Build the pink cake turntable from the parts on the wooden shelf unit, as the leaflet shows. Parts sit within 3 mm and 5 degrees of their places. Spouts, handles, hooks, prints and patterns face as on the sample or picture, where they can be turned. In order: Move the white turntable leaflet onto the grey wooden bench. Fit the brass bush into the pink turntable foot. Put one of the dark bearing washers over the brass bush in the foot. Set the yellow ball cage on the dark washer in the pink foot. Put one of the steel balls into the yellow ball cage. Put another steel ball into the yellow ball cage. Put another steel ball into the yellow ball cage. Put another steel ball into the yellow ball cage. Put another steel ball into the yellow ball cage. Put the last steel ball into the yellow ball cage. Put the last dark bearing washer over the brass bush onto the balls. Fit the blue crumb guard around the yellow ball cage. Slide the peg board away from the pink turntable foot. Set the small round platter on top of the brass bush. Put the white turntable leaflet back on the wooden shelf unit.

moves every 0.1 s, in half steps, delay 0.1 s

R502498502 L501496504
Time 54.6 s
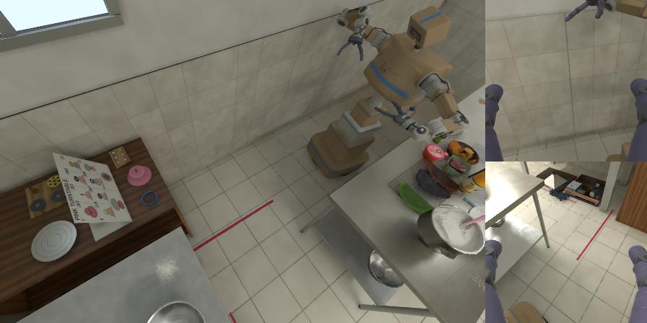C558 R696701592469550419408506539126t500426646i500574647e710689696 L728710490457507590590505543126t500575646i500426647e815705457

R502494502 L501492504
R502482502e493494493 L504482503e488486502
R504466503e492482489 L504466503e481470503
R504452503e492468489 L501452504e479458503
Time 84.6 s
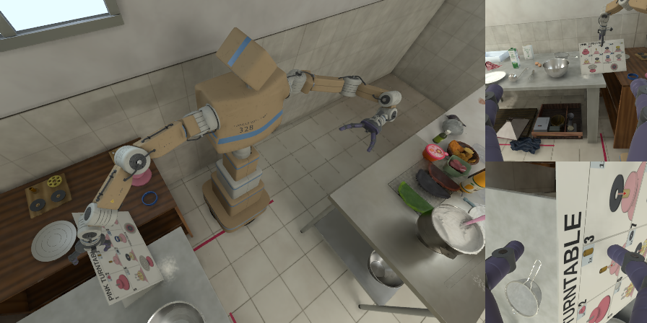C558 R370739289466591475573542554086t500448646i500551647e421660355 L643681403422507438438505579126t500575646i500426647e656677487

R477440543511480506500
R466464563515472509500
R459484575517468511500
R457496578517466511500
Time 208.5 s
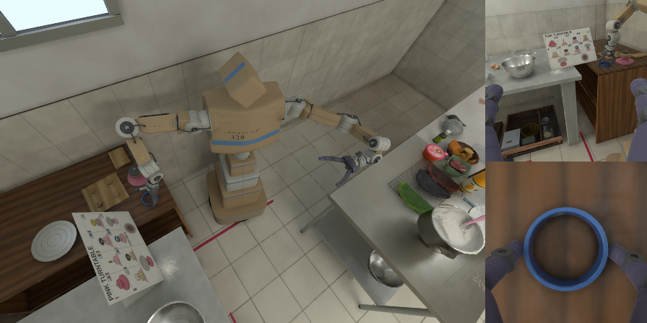C558 R392801374469593482449500586083t500450646i500549646e388696416 L622714379406507466466505594126t500575646i500426647e660710452

Rt500503500i500495500
Rt500501500i500498500
Rt500505500i500492500
Rt500509500i500485499
Rt500512500i500482499
hold
R498482506t500514499i500482498
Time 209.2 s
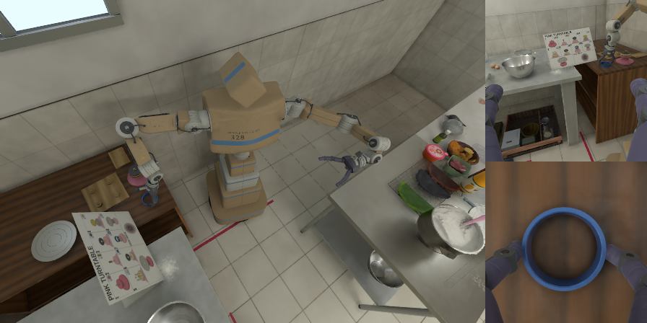C558 R392801374469593482449500586077t500451646i500545646e388696416 L622714379406507466466505594126t500575646i500426647e660710452

R497456509
R489428519500498500500
R480410533
R473402546500498500500
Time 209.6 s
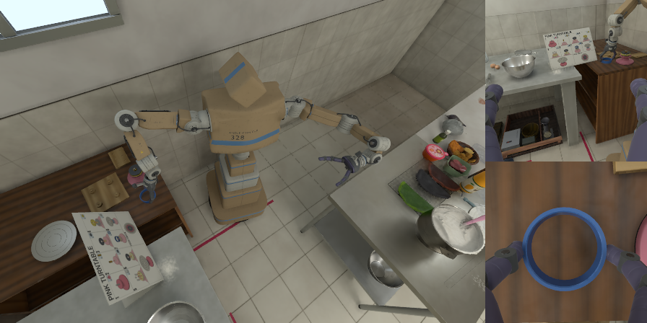C558 R390788378469593481448500586077t500451646i500545646e391681421 L622714379406507466466505594126t500575646i500426647e660710452

R465404556500498500500
R457422567500496500500
R448448581
R440474589501498498500
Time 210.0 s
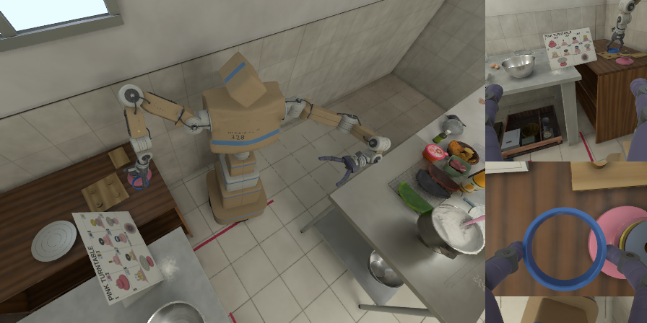C558 R381772391469593480447500585077t500451646i500545646e398664440 L622714379406507466466505594126t500575646i500426647e660710452

R439492593501498498500
R444504586
R457512567502498501500
R471514545
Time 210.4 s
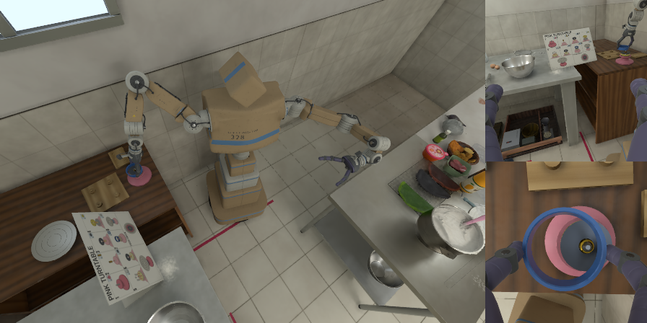C558 R370773408471593480445501584077t500451646i500545646e401664456 L622714379406507466466505594126t500575646i500426647e660710452

R488506521
hold
R499498502
hold
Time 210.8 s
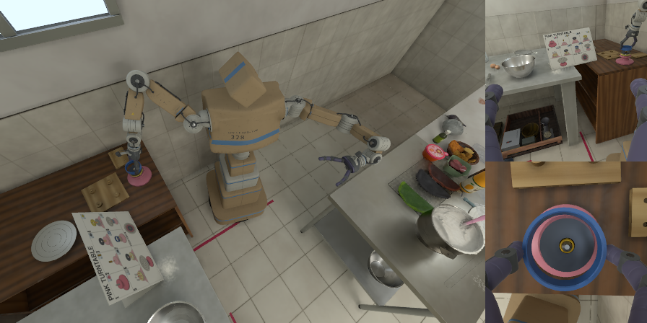C558 R369774410470593480445500584077t500451646i500545646e401665458 L622714379406507466466505594126t500575646i500426647e660710452

R499504504
R498512506
R498522506
R499526504
